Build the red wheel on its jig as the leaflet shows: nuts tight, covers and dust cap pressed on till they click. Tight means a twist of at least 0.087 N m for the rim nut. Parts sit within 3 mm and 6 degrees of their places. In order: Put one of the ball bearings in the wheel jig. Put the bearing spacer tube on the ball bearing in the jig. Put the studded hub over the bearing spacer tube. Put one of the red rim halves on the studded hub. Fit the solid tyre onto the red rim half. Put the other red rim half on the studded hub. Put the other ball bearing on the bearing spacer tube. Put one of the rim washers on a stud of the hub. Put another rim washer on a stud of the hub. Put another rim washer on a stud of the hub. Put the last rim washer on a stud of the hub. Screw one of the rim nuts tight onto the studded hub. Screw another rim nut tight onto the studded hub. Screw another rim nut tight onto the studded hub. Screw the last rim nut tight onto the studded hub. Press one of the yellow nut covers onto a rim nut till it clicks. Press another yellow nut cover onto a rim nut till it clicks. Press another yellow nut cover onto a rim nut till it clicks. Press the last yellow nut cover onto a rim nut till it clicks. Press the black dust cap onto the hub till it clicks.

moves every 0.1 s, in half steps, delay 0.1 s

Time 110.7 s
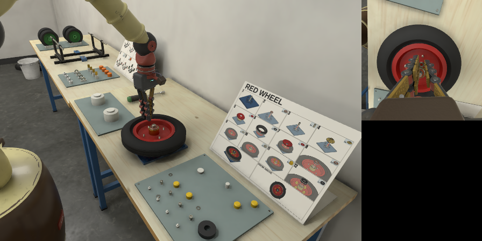C532 R470626468500600499563500578012e412487412

R498524499
hold
hold
hold
hold
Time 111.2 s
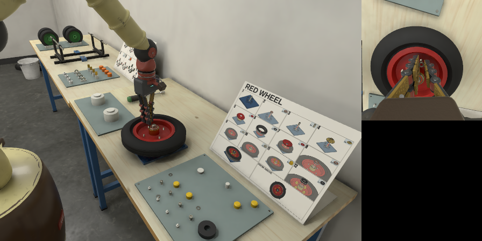C532 R470631468500600501562500578012e414490415

R499498496
hold
hold
hold
R497502497
R499510497
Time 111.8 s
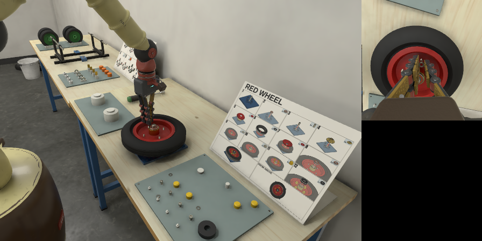C532 R470631468500600501562500578012e414490415

R499514497
R499514496
R498512495
R498510495
R499508497
